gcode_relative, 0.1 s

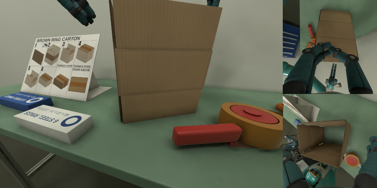R 543 -202 321, 19 45 -88, 15 -89 -43, 126, tips 0 -100 127, 12 98 131, -12 98 131. L 468 74 258, 5 -67 -74, 100 7 0, 0, tips 0 5 145, 12 -4 146, -12 -3 146. Base. Head -8 22. Camera 197 -12 175, 92 -13 -37, -14 -99 0

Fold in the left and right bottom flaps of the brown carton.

T1 G91 G1 X2.2 Y3.4 Z-10.5 A0.0 B0.0 C0.4 S126.1
T1 M100 (thumb) 0.0 2.0 1.7
T1 M100 (index) 0.0 -2.0 1.6
T1 M100 (middle) 0.0 -2.1 1.7
T2 G91 G1 X0.5 Y-8.5 Z0.1 A0.0 B0.2 C0.8 S0.0
T2 M100 (thumb) 0.0 -7.7 -6.8
T2 M100 (index) 0.0 6.2 -4.3
T2 M100 (middle) 0.0 6.5 -4.6
